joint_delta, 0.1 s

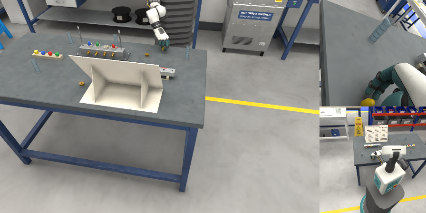R joints 16 3 91 21 -74 -29, 518 -195 873, 0 0 -100, 87 50 0, 22, tips 14 28 124, 24 65 126, 7 65 125, -10 41 66, -22 39 59. Torso joints 445. Base. Camera 1848 -468 1663, -69 13 -71, 18 98 1

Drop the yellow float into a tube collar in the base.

R500500500500500500490t501505500i500494500m500496500r500500500l500500499 B500500500
